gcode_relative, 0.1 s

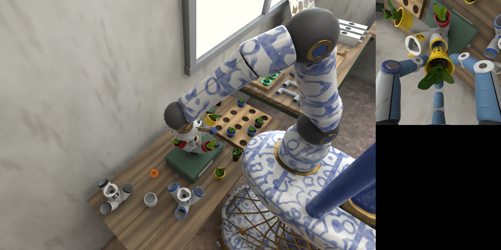R 400 200 351, 23 -40 -89, 5 92 -40, 40, tips 0 -27 146, 25 14 146, -24 15 146. Base. Camera 71 555 980, 44 -47 -77, -75 -66 -3

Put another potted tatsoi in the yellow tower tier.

G91 G1 X0.8 Y-1.9 Z-4.8 A0.3 B0.0 C0.0 S24.7
